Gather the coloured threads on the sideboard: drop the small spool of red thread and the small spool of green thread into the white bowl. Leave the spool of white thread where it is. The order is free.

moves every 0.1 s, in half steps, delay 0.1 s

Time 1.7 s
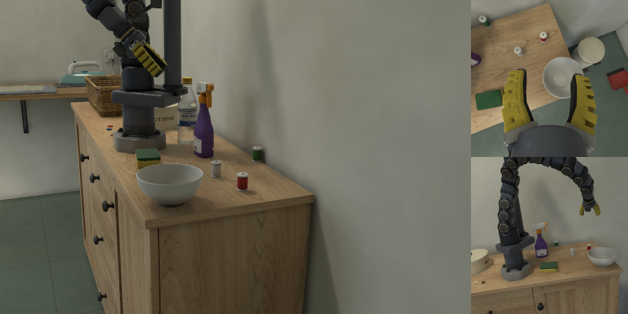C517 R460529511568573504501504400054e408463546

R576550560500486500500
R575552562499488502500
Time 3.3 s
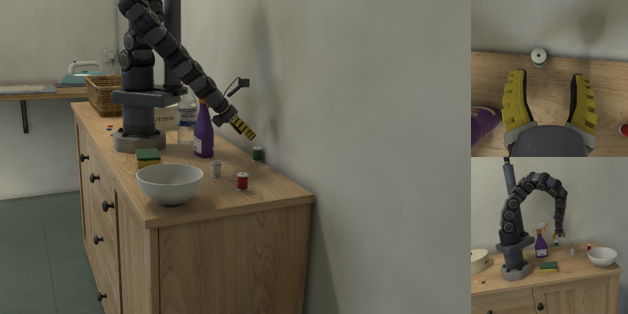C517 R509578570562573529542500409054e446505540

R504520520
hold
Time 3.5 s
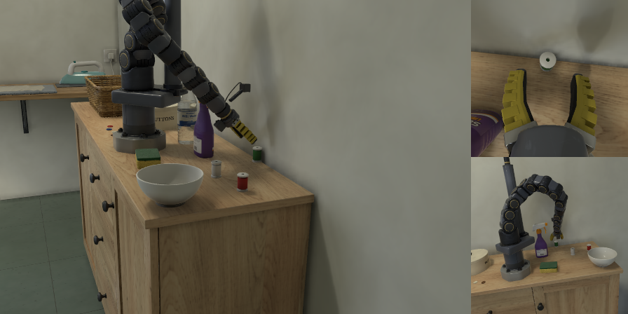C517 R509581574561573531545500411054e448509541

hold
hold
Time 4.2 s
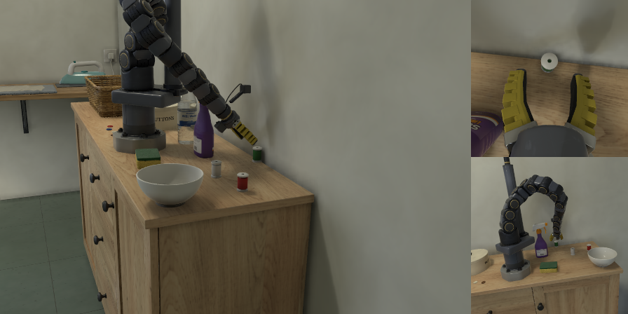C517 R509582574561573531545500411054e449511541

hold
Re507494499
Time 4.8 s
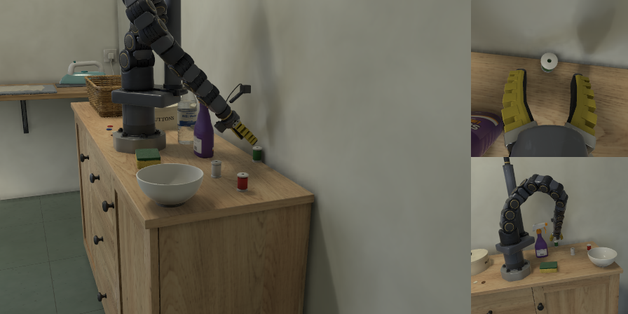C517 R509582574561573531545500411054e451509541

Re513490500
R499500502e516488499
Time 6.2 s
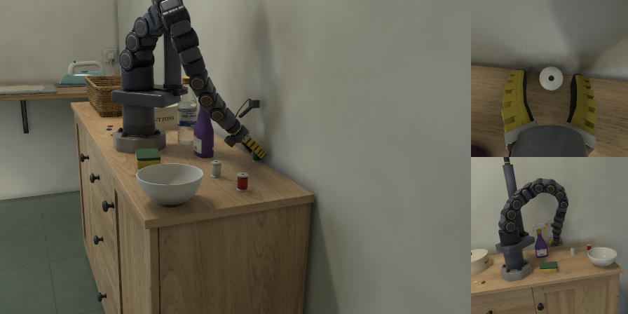C517 R516593578562572531545500411054e470514544

hold
R500500500500500500460
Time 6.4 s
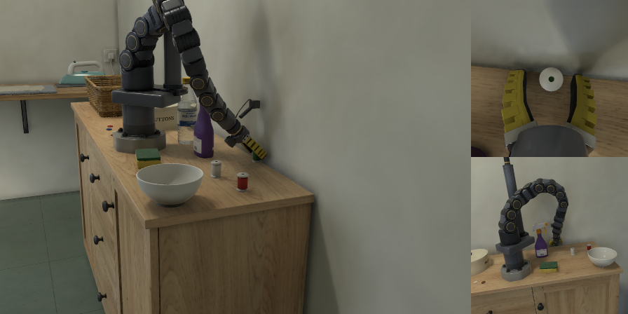C517 R517593578562572531545500411054e470514544

R500500500500500500460
R500500500500500500464
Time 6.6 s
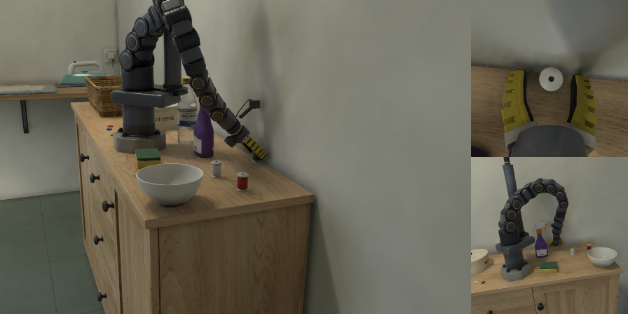C517 R517593578562572531545500411048e470514544

hold
hold
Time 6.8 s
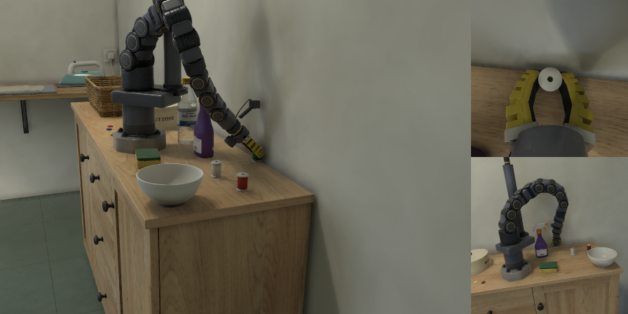C517 R517593578562572531545500411021e470514544

hold
R498490499
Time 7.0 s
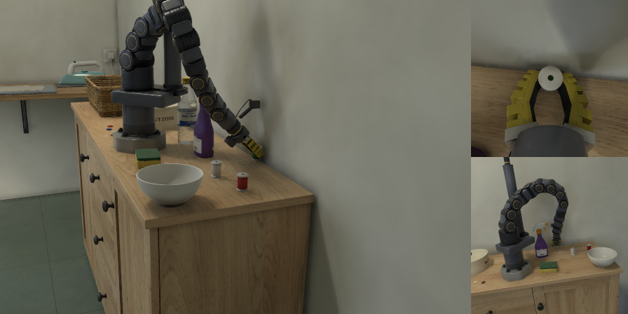C517 R517593578562572531545500410017e470514544

R494474495500502500494
R489456481500508500500
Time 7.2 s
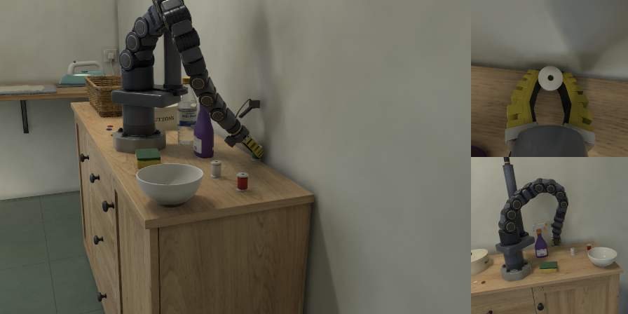C517 R516592578562572531545500410016e470513544

R484440464500518500500
R481436447500526500500e454436494
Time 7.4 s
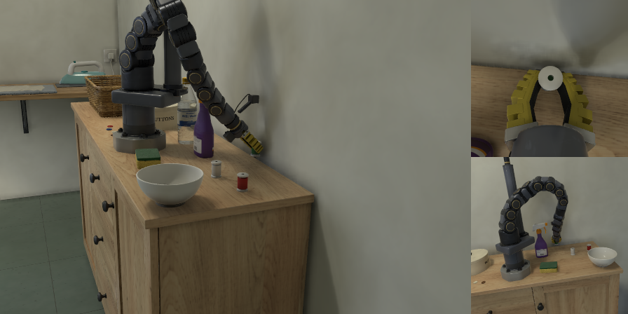C517 R515588576563572529542500409016e467509543

R478446434502532501500e456442495
R476460429502536501500e459454494
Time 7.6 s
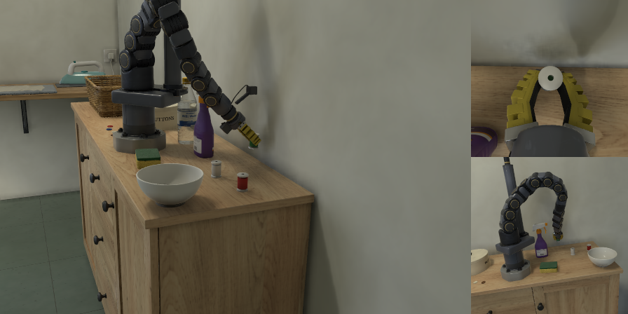C517 R513581571565573523534499406016e462502543

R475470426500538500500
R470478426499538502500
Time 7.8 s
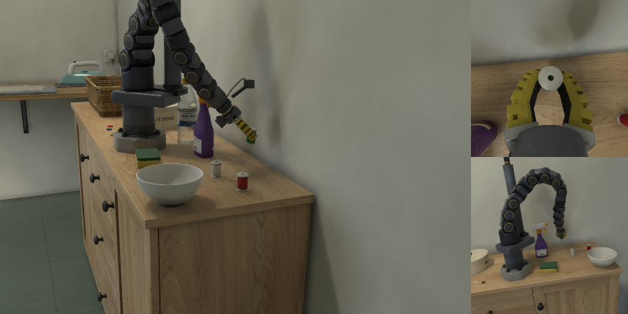C517 R511576563567573515521500402016e457497542

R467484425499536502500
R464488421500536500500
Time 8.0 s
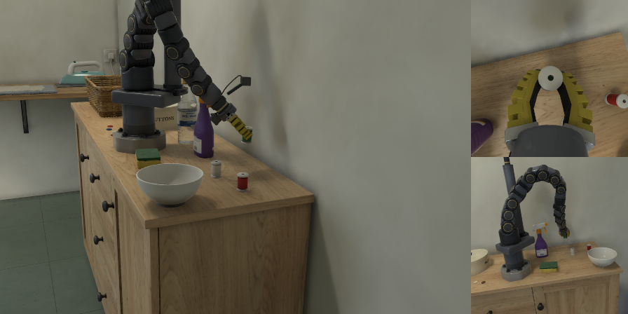C517 R508574557568573507510500400016e453494542

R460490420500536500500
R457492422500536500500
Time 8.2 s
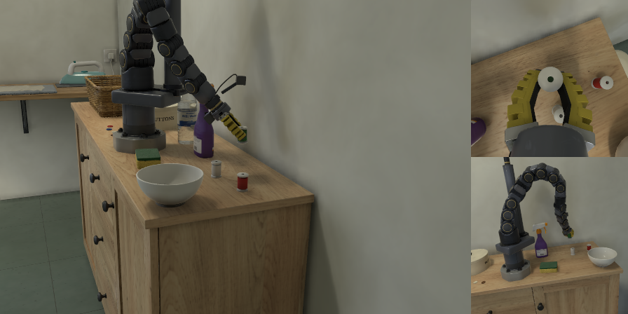C517 R504572547568573496493500400015e448493540

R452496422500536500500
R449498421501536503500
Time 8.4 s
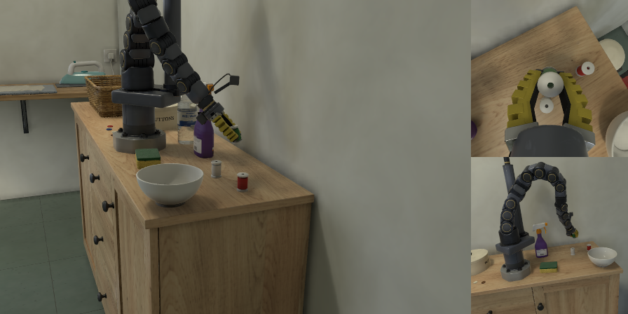C517 R499572538567573487480500402015e443492539

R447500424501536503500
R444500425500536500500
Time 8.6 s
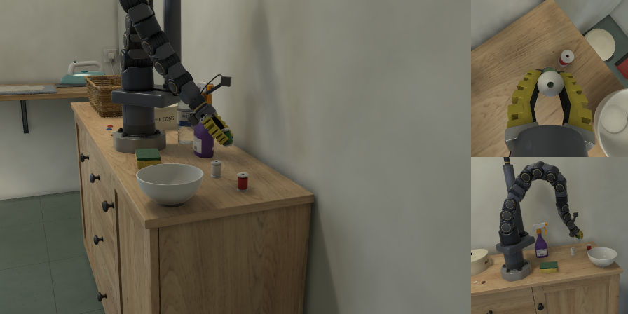C517 R494571530564574478467501406015e439491538

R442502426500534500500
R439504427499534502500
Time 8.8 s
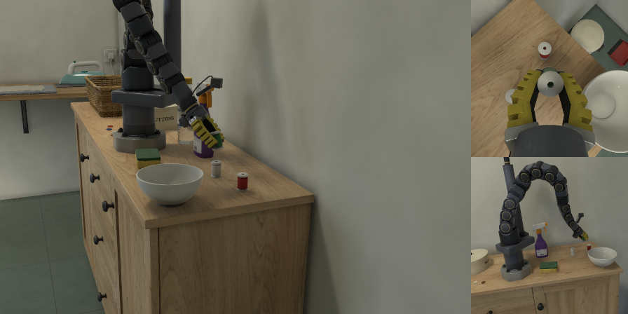C517 R488571522560574470454501411015e435491537

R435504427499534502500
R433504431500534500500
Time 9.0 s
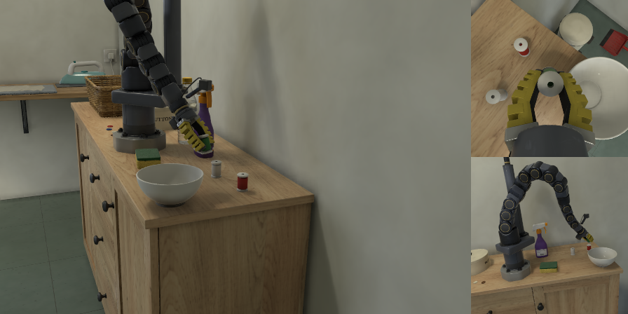C517 R481572514556574462444500417015e431491536

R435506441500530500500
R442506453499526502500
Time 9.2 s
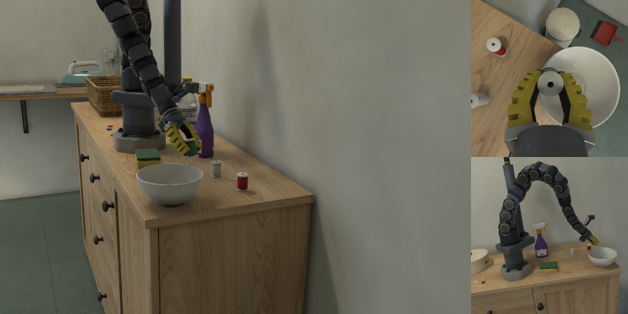C517 R474572506551574456434500425015e427492534

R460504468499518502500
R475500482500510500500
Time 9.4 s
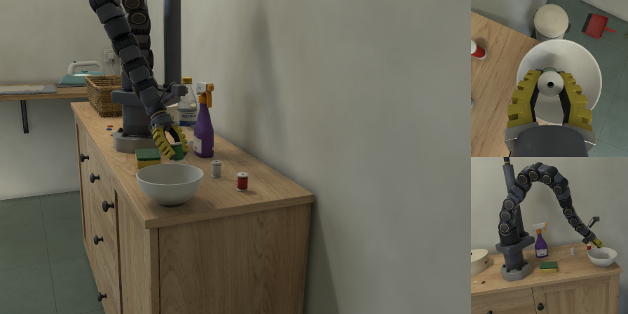C517 R467573501546574451427500432015e423492534

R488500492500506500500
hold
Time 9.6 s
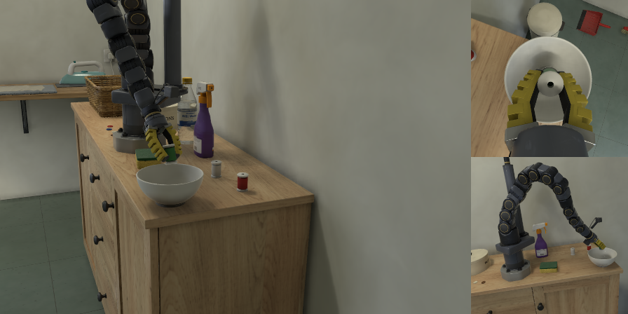C517 R465573499544574449424500435015e422493533

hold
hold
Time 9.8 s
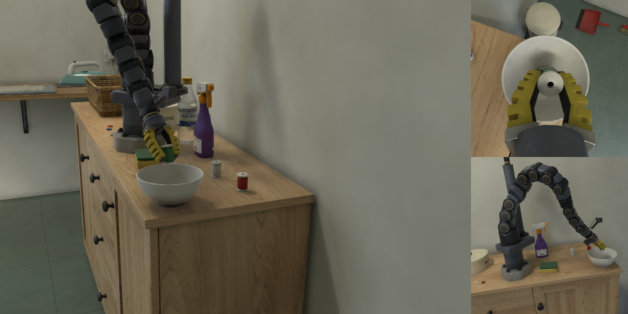C517 R464573498543574448423500436015e422493533

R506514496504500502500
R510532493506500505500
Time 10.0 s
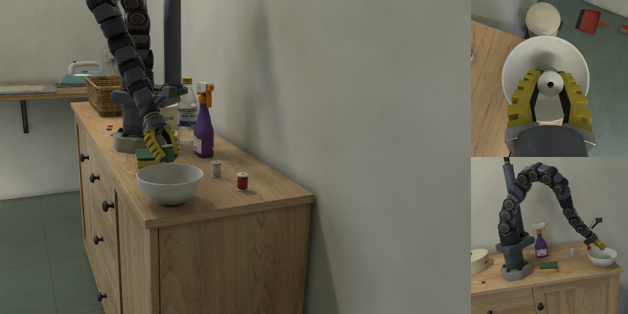C517 R464574498543574449423500436015e422493533

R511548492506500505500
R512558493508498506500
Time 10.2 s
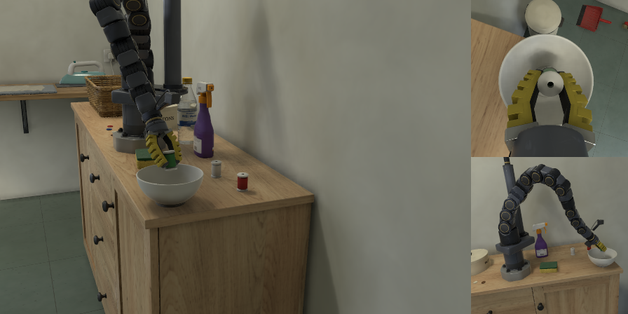C517 R466578497541577450423500436015e425494532

R512558493508498506500
R510548489505500504500
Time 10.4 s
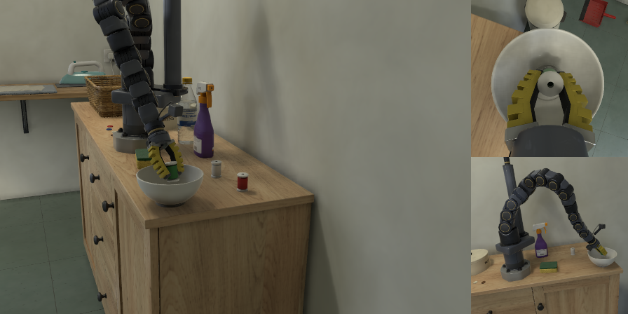C517 R467584496540579453424500435015e427499529

R506536492503500504500
R504522495501500503500
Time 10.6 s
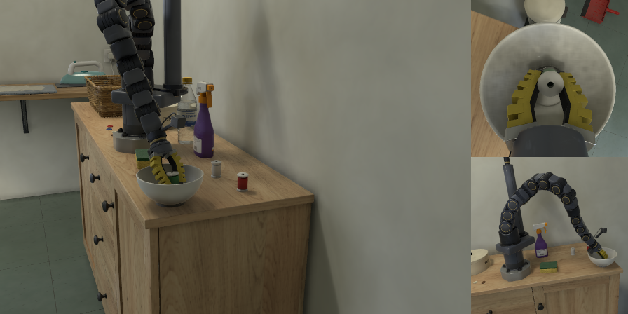C517 R468588496539580454423500436015e430504528

hold
hold
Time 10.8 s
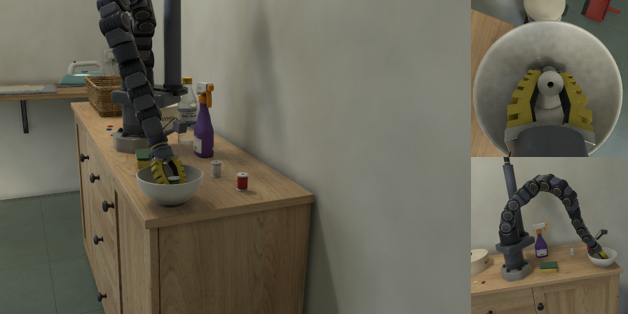C517 R468591495538581455424500436015e431506527

hold
R500500500502500501539
hold
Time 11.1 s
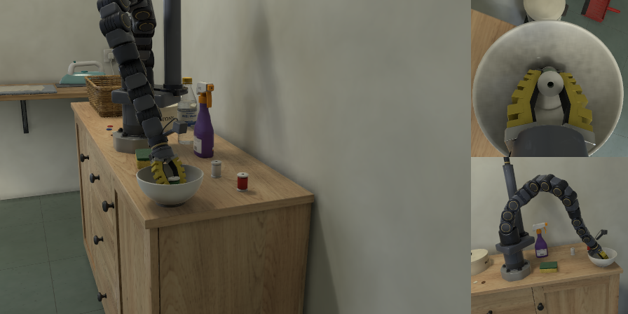C517 R468591495538581455424500436015e431506527

R500500500500500500500
hold
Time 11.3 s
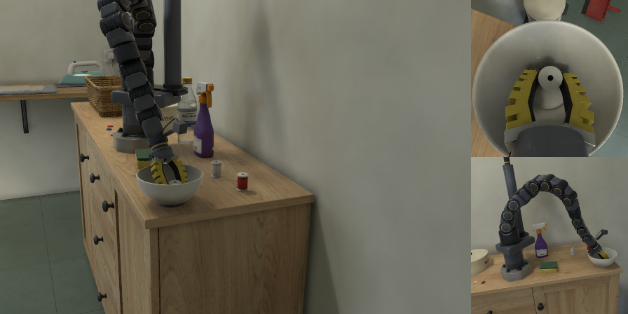C517 R468591495538581455424500436038e431506527

hold
hold
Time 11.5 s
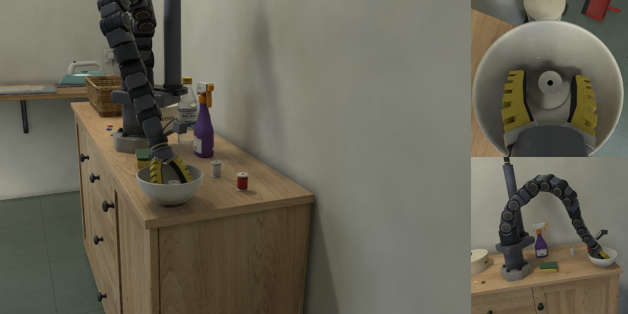C517 R468591495538581455423500436054e431506527

hold
hold
R498486504
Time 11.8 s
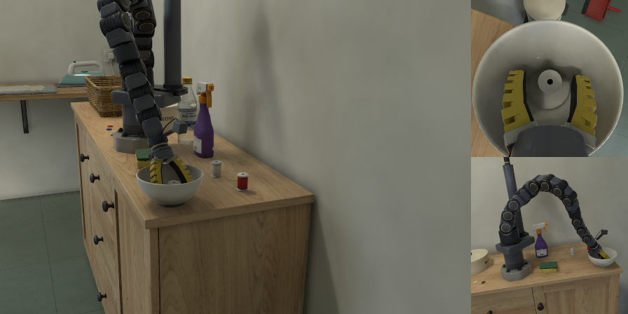C517 R468591495538581455423500436054e431506527

R500468509
R509446519499498497500
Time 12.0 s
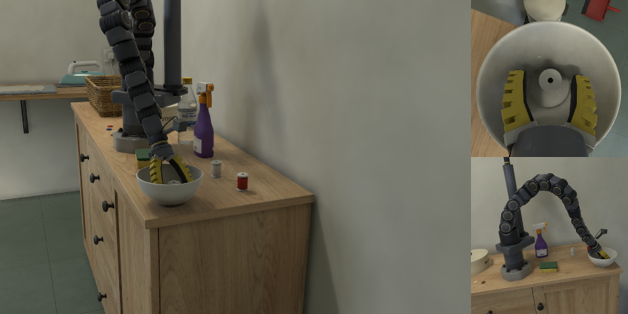C517 R468589496538581455423500436054e431505527

R521432534497496496500e513436524
R541440548495492496500e526444530
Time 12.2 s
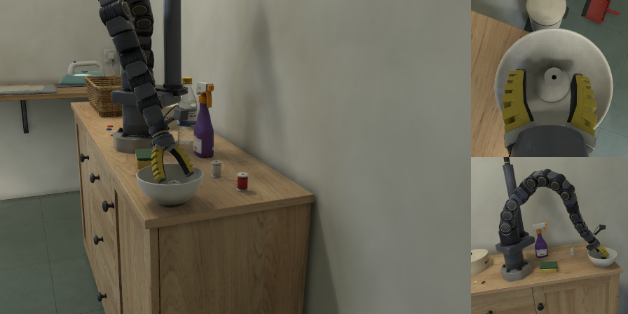C517 R469584497538581455424500435054e431500529

R559452554494490495500e531462532
R571476560496488494500e541486526
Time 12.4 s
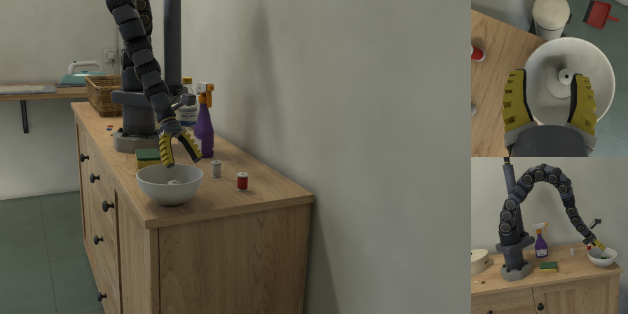C517 R474576504542579455426500433054e434493532

R577490558493488492500e550502521
R578510559493488492500e555522515
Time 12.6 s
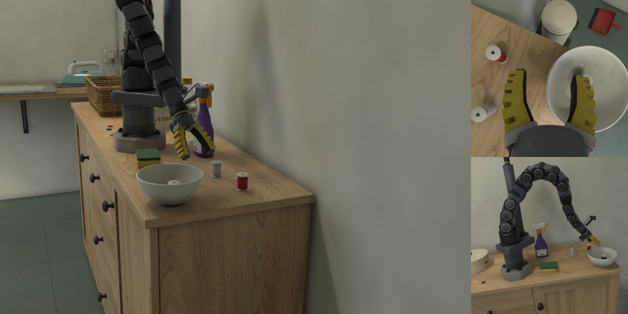C517 R482574510545577455429500430054e438491535

R577522552493488492500e556538508
R566532542493486490500e547546502
